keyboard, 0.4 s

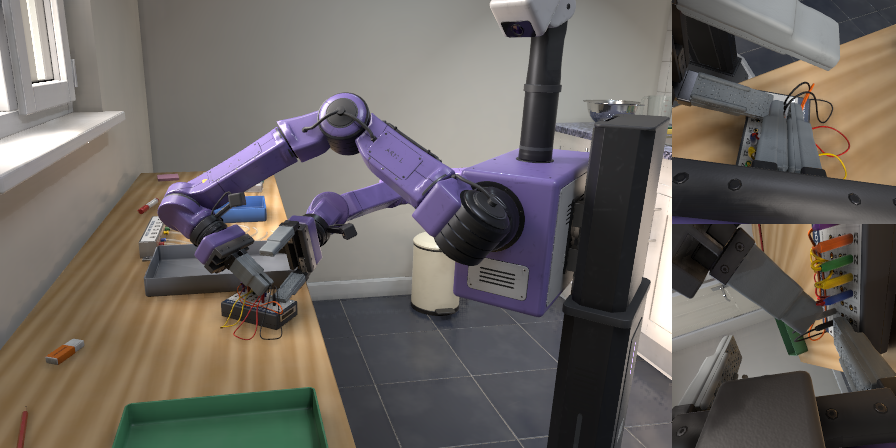R -104 372 931, -42 28 -86, 17 96 23, 90. L -130 394 934, 72 57 -38, -47 0 -89, 5. Camera 459, 0 29 96, 100 0 0

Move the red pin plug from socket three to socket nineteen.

R> z4 L> d2 r13 w2 x4
